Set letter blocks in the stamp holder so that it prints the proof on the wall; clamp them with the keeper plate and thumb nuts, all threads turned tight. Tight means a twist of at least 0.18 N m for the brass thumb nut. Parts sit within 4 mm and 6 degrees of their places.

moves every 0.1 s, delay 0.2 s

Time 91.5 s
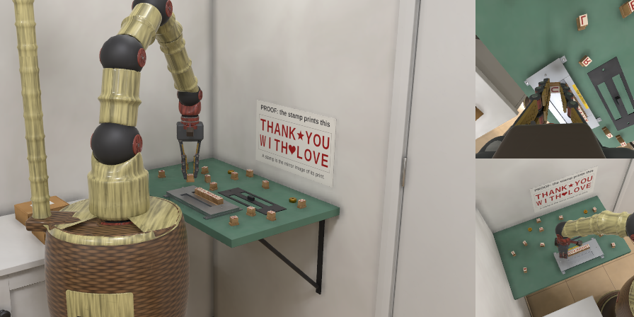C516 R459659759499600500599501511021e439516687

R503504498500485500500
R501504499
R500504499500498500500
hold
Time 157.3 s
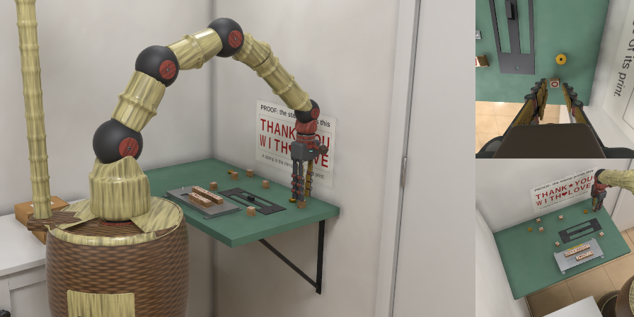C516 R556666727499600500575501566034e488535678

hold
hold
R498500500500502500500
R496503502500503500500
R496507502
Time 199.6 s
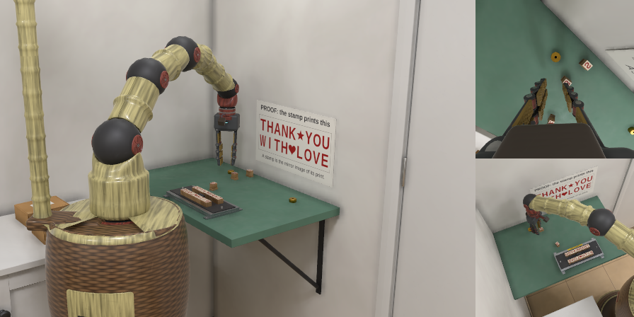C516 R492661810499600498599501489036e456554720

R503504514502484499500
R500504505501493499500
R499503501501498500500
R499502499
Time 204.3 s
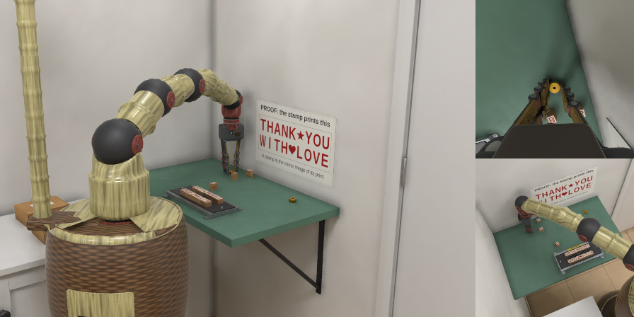C516 R496674823500600500595500531024e459577729

R488472481500484500500
R480481471500472500500
R475488464499464500500
R470495458499457500500
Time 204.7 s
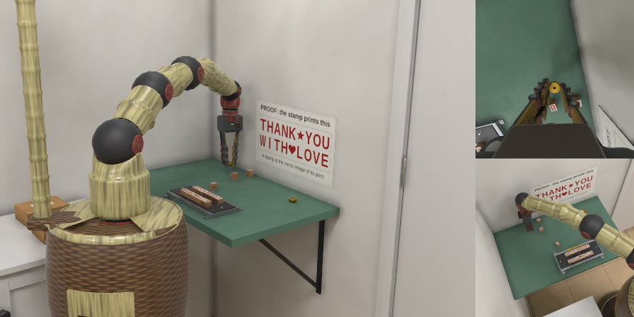C516 R494664820500600500591500541024e457564725

R468496455499453501500
R467497452499451501500
R467498451499451501500
R467498452499450500500
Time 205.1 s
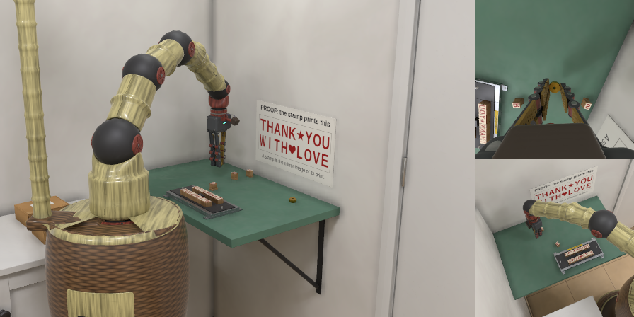C516 R484661807501600500560499580024e451545715

R466497452499450500500
R466497452499450500500
R467498452499450501500
R470498456499455501500
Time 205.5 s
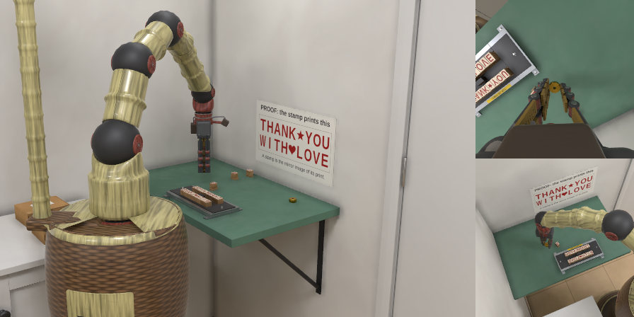C516 R469661785501600500485500599024e443530704

R475498463499462501500
R482499473499472501500
R488500481499481501500
R493503489500489500500
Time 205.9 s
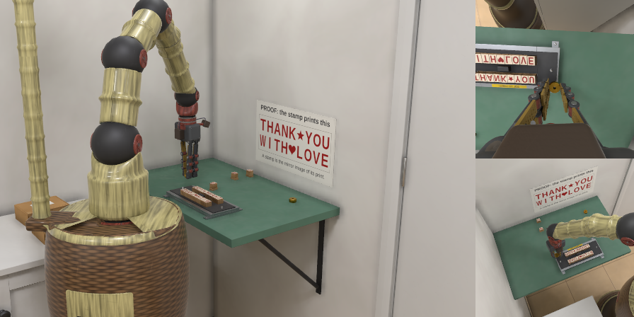C516 R456661767501600500429500571024e437521693

R497507494500494500500
R499509497
R500509499
R501506499
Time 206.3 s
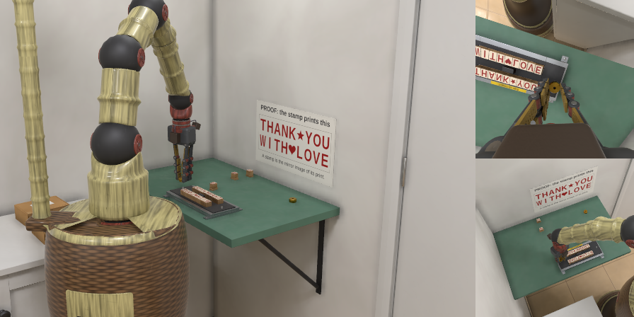C516 R452663762501600500417501555024e435519691

R500503498
hold
R500499499
hold
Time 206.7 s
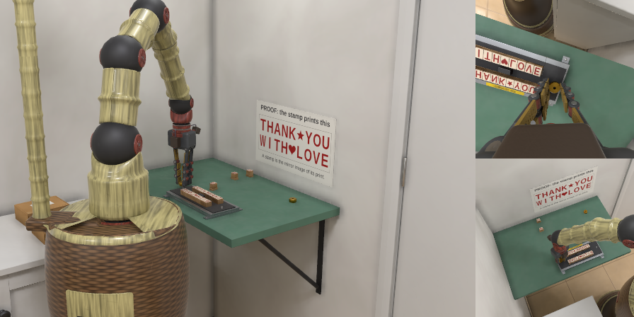C516 R452667762500600500417500555024e436521693

hold
hold
hold
hold
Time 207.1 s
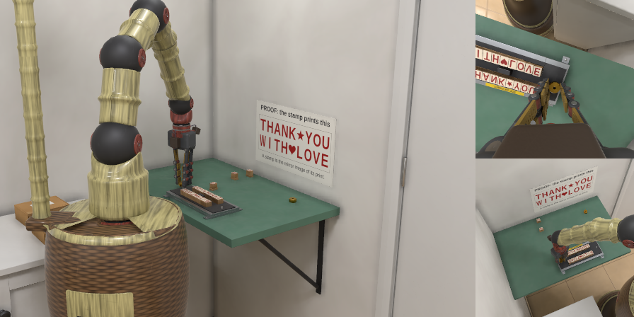C516 R452667762500600500417500555024e435521693

hold
R501498500
R502498500
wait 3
R500500499
R500502499
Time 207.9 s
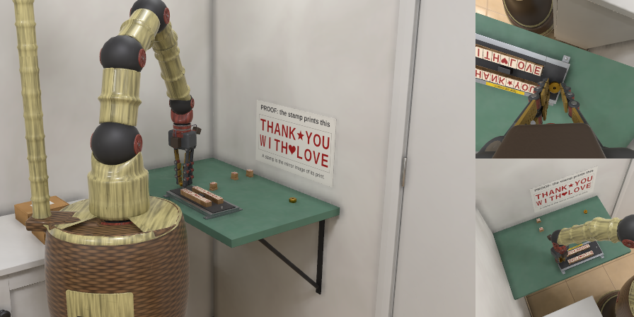C516 R453667762500600500417500555024e436521693

R500503499
R500503499
R500502499
R500502499
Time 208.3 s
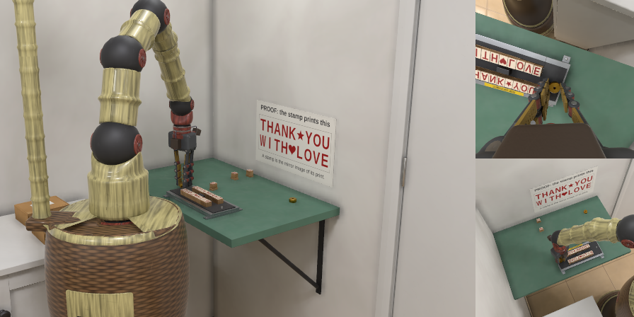C516 R453668762500600500417500555024e436522693

hold
hold
R501500499500519500500
R501500498500540500500
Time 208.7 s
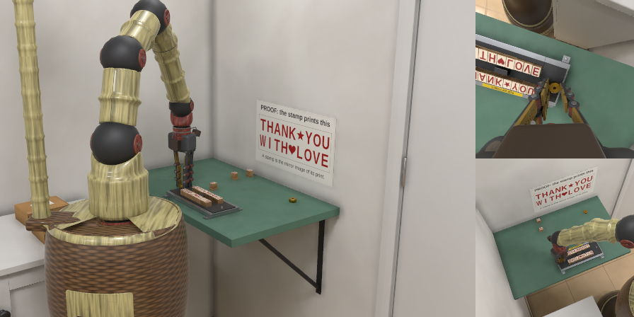C516 R452669763500600500417500555024e436523694

R501500498500555500500
R501500498500560500500
R501500498500563500500
R501500498500563500500
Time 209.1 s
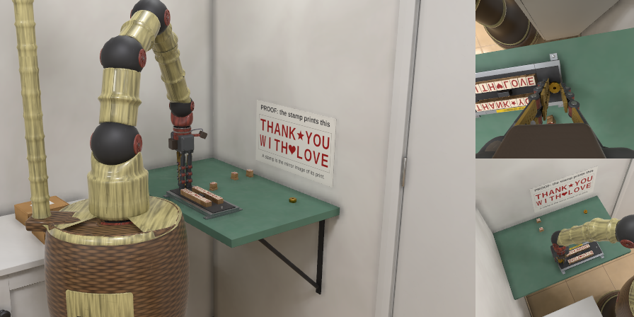C516 R453669762500600500459500591024e436523694

R501500498500563500500
R501500497500564500500
R501500497499564500500
R501500497499563500500
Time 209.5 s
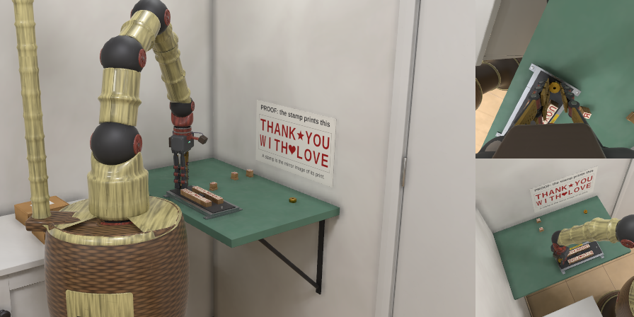C516 R453669762500600500545500589024e436522694

R500500497499563499500
R500500497500564500500
R500500498500564500500
R500500498500563500500
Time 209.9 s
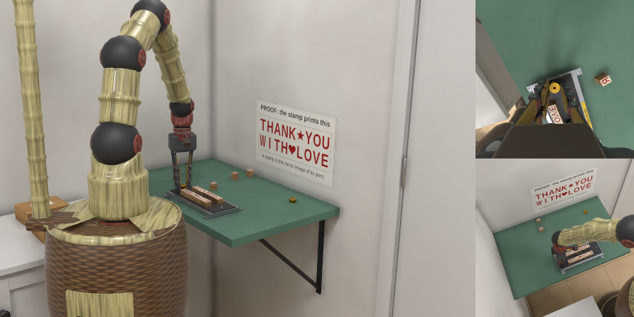C516 R453669762500600500598500521024e436522694

R500500498499563500500
R500500498499564500500
R500500498499564500500
R500500498500563500500
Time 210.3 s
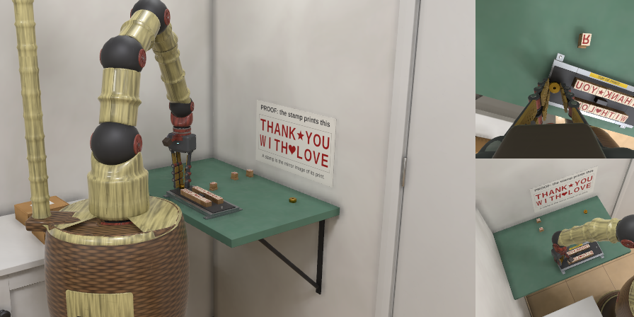C516 R452669762500600500578500437024e436522694

R500500499500563500500
R500500499499563500500
R500500499499564500500
R500500499499564500500
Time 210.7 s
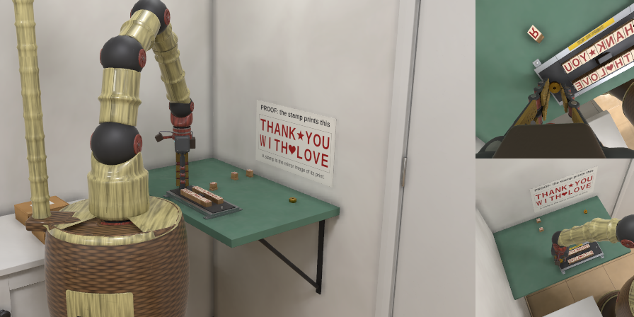C516 R452669762500600501500501400024e436522694

R500500499500564499500
R500499499500562499500
R501499499500558500500
R501500499500551500510
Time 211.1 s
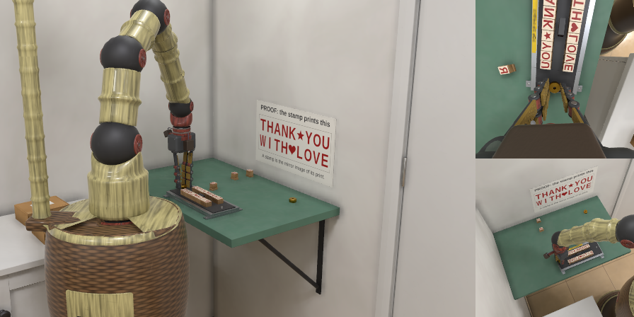C516 R452669762501600500422501438024e436522694

R501500499500532500500
hold
hold
hold
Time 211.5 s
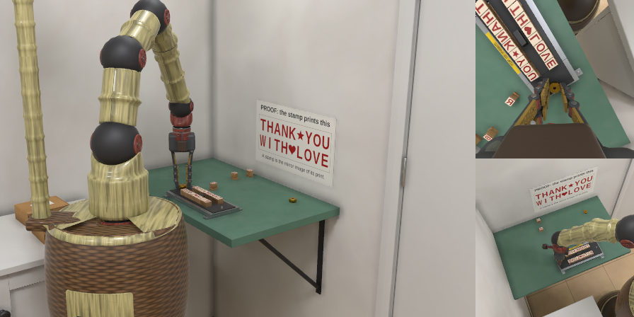C516 R452669762500600500400500490024e436522694

R500498499
R500497499500500500500
hold
hold
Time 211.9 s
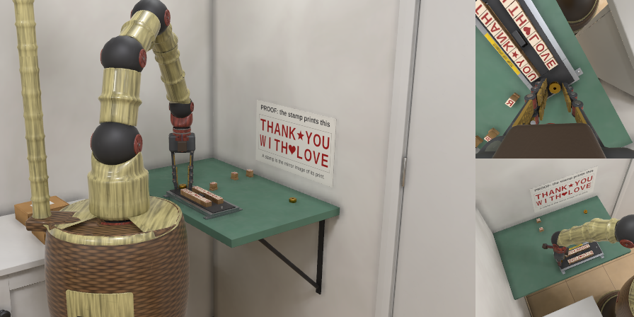C516 R452670762500600500400500492034e436523694

hold
R500499499500480500500
R500498498500459500500
R500498498500445500500
R501497498500440500500
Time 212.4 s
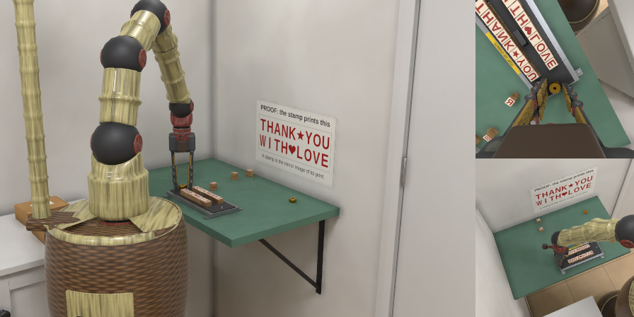C516 R452670762500600500401500483034e436523694

R501498499500438501500
R501498499500438501500
R500498499500437501500
R500498498500437500500
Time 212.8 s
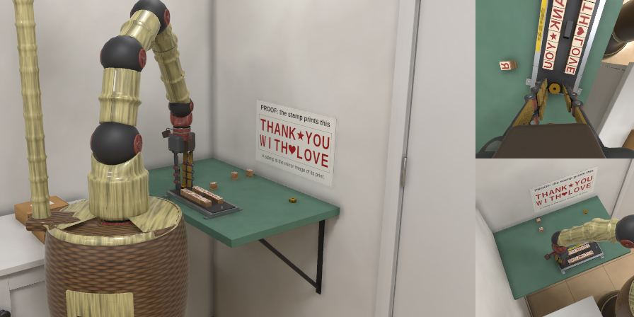C516 R452669762500600500446500416034e436522694

R500498499501437500500
R500499499500437500500
R500498499500437500500
R500498499500437500500
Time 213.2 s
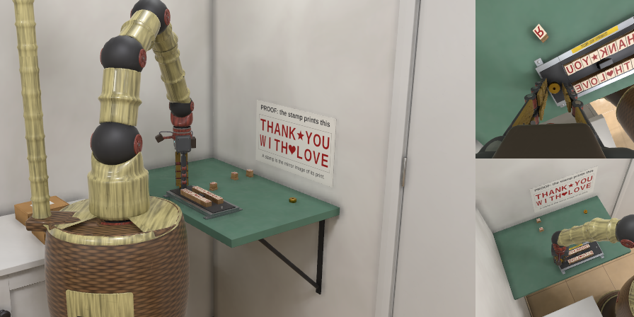C516 R452669762500600500531500405034e436522694

R500498499500437501500
R501499499500437501500
R501499499500437500500
R500499499500437500500
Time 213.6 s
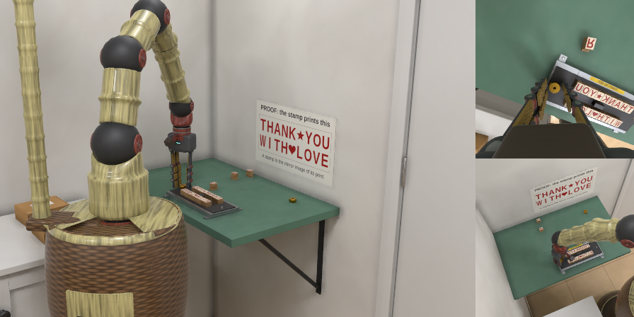C516 R452669762500600500589500455034e436522694

R499498499500437500500
R500498499501438500500
R501498499501438500500
R501499498500437500500
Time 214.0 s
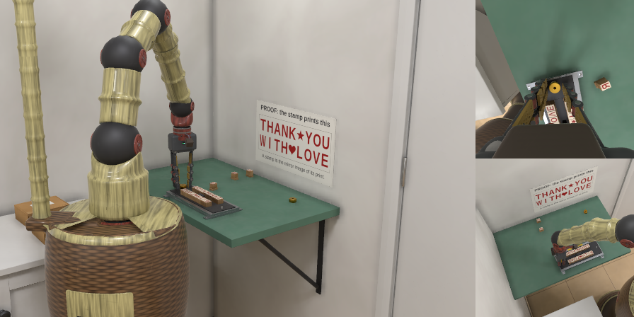C516 R452669762500600499586500551034e436522694

R500499499500437500500
R500499499500437500500
R500498499500437500500
R500498499500438501500
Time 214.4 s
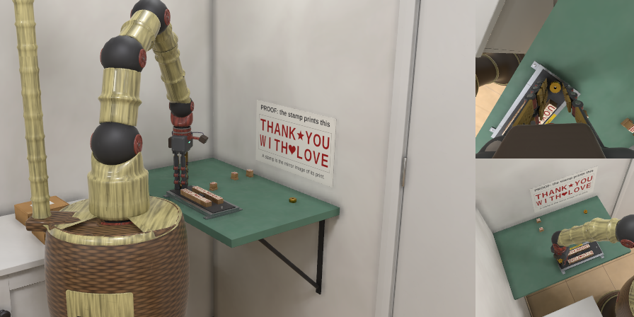C516 R453669762500600500514500599034e436522694

R500498499500442501500
R500498499500450500484
R500498499500469500500
R500499499500488500500
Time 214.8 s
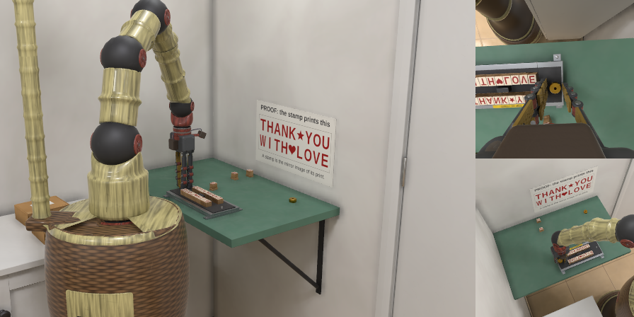C516 R453669762500600500434500575034e436522694

hold
hold
R500498499
hold
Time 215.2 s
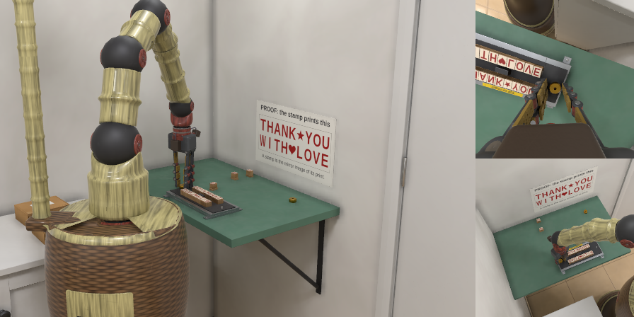C516 R453669762500600499416501554032e436522694

hold
hold
R501498498500500500492
hold
hold
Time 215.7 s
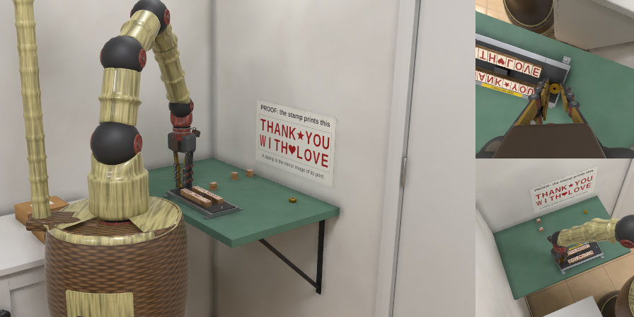C516 R452669762500600500416500554024e436522694

hold
hold
hold
R501498498500520500500
R501498498500540500500
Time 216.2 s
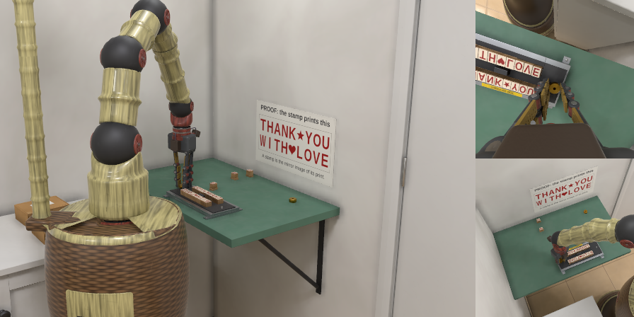C516 R452669762500600500416500554024e436522694

R501498498500555500500
R501498498500560500500
R501498498500563499500
R501498498500564499500
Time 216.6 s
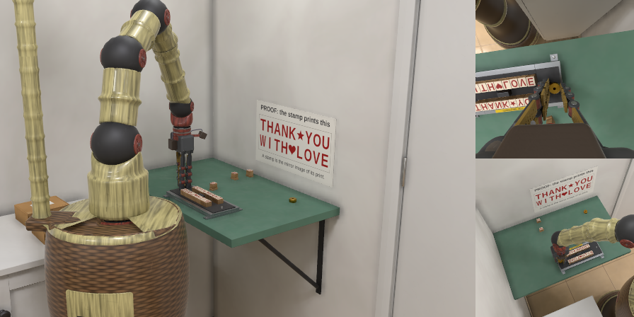C516 R452669762500600500458500591024e436522694

R501498498500564500500
R501498498500564500500
R501498498500564500500
R501498498499563500500
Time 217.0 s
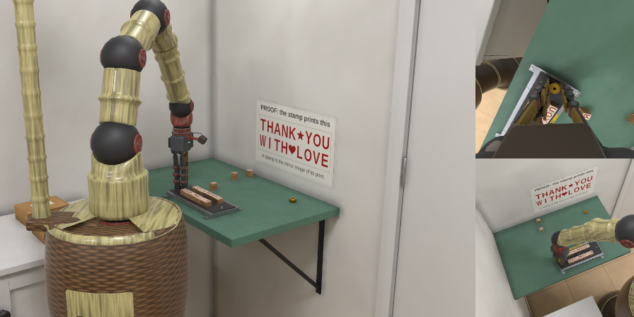C516 R452669762500600500544500590024e436522694

R501498498500563500500
R500498498500564500500
R500498498500564500500
R500498498499564500500
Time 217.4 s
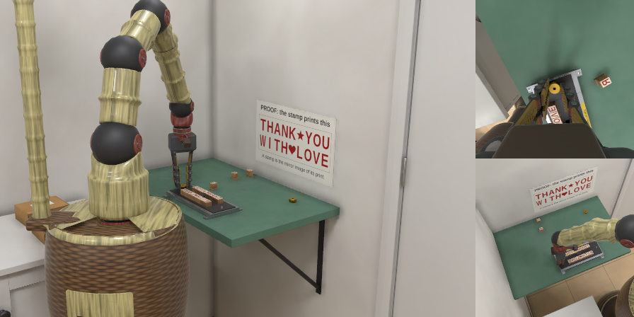C516 R452669762500600500594500533024e436522694

R500498498500563500500
R500498498500563500500
R500498498500563500500
R500498498500563500500
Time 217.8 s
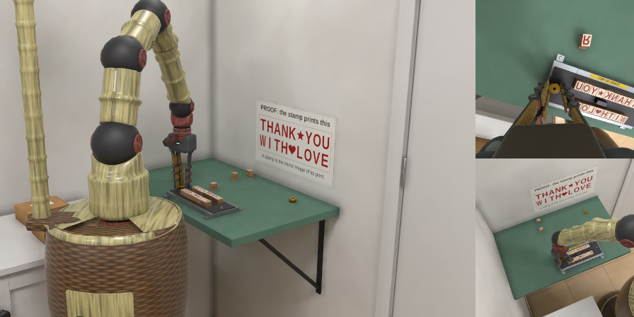C516 R453669762500600500578500437024e436522694

R500498499500563500500
R500498499500563500500
R500498499500563500500
R500498499500563500500
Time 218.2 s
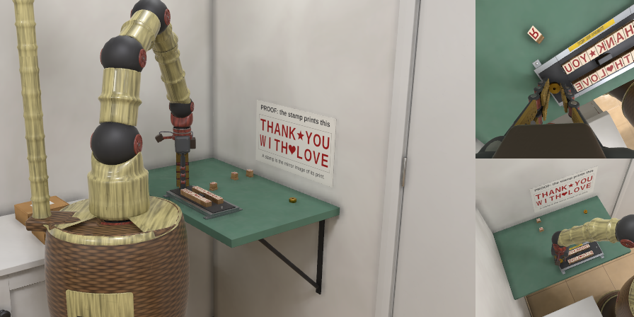C516 R452670762500600500511500401024e436522694

R500498499500563500500
R501498499500562500500
R501498499500558500500
R501498499500550500510
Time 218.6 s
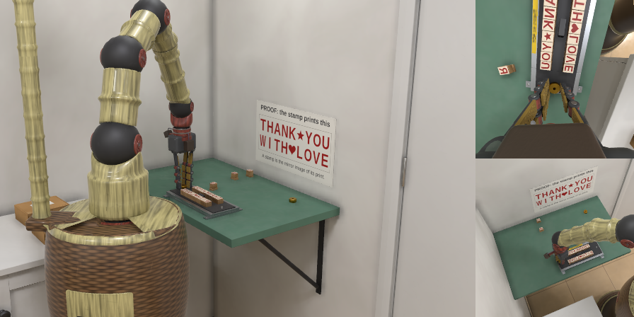C516 R452670762500600500422500437024e436522694

R501498499499531500500
hold
R501498499500502500500
hold
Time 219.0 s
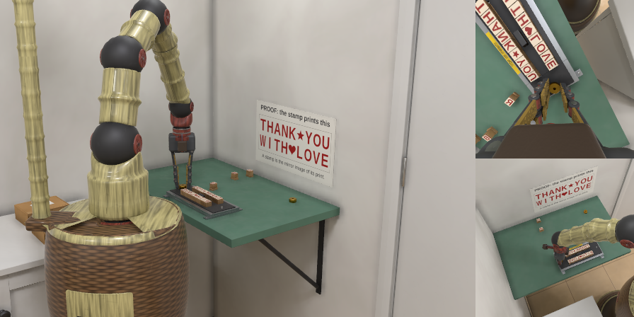C516 R452670762500600500400500491024e436522694

hold
hold
hold
R500498499500480500500
R500498499500459500500
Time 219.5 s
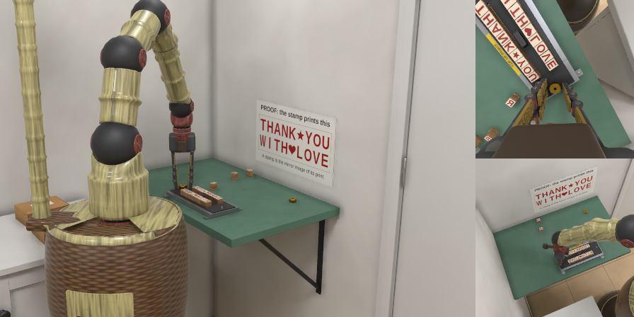C516 R453669762500600500400500491034e436522694

R500498499500445500500
R500498498500441500500
R500499498500438501500
R500499499500437501500
